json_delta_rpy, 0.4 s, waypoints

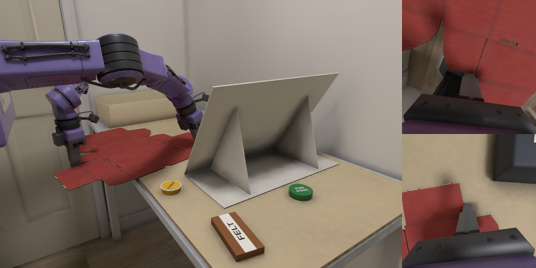R 672 -54 786, 37 1 -93, 22 -97 7, 0. L 262 18 767, 0 0 -100, 28 -96 0, 0. Base. Camera 220 -837 1112, 48 82 -31, 86 -51 -2

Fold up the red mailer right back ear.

{"right": {"position": {"x": 9.8, "y": 48.7, "z": -1.4}, "rotation": {"roll": 0.6, "pitch": -0.1, "yaw": 10.8}}, "left": {"position": {"x": 4.1, "y": -28.2, "z": -0.2}, "rotation": {"roll": -0.3, "pitch": -0.4, "yaw": -0.6}}, "base": {"forward": -0.1, "left": 0.0, "turn_left": 0.0}}
